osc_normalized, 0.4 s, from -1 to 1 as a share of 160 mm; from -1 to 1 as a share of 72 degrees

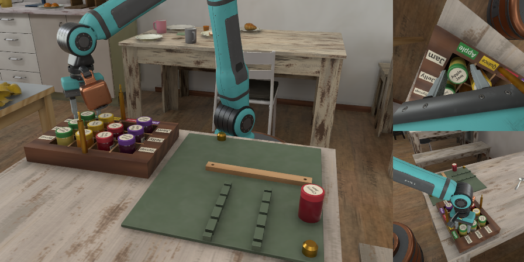R 643 -251 65, 0 0 -100, -80 61 0, 54. Camera 1388 472 467, -82 -40 -42, -44 90 -1

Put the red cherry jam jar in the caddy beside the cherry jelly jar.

[-0.003, -0.002, 0.133, 0.000, 0.000, 0.000, 0.02]
